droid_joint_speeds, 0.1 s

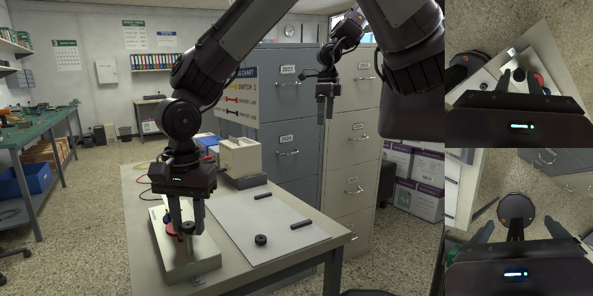R joints 158 20 -125 136 -39 40 -155, 300 -61 215, 0 0 -100, 0 -100 0, 110. L joints -24 136 -22 97 -32 34 -135, 401 547 101, 0 0 -100, 96 29 0, 36. Torso joints 697. Base. Camera 95 846 372, 56 -78 -27, -82 -57 -5

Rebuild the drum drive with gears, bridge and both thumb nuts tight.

[0.00, 0.00, 0.00, 0.00, 0.00, 0.00, 0.00, 0.00, 0.06, 0.04, -0.03, 0.00, -0.02, 0.07, -0.02, 0.67, 0.001, 0.000, 0.000, 0.00]
